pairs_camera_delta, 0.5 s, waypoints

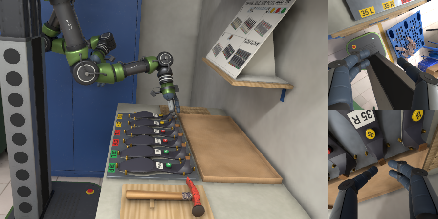R 51 15 1294, 29 85 44, 13 -49 86, 22, tips 0 -20 145, 12 19 147, -12 19 146. L -326 -132 1364, -7 99 -10, -31 -11 -94, 58, tips 0 39 146, 12 -37 147, -12 -37 147. Base. Camera 1321, 9 -94 -33

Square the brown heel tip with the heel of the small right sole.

R: position x=-2 y=+11 z=+4 grip=+1 thumb thumb_x=+0 thumb_y=+0 thumb_z=+0 index index_x=+0 index_y=+0 index_z=+0 middle middle_x=+0 middle_y=+0 middle_z=+0 | L: position x=+0 y=+0 z=+0 grip=-1 thumb thumb_x=+0 thumb_y=+0 thumb_z=+0 index index_x=+0 index_y=-1 index_z=+0 middle middle_x=+0 middle_y=+0 middle_z=+0 | base forward=+0 left=+0 turn_left=+0.0
